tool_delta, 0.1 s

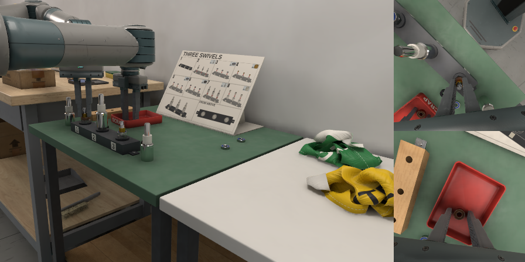R -237 305 1185, 0 100 0, 85 0 -52, 40. L -362 256 1053, 0 100 0, -99 1 -17, 16. Base. Camera 323, 1 28 96, 100 -4 0

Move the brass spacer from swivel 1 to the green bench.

R500501484 L500500483500500500484 B500500500
